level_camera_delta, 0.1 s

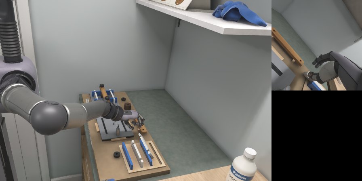R 54 577 791, 39 91 13, 87 -41 28, 22, tips 13 22 104, 20 57 105, 5 56 105, -8 33 55. Base. Camera 679, 4 45 89, 100 -9 0

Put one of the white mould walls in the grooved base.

R511513480503500489501t500500500i500500500m500500500r500500500 B500500500
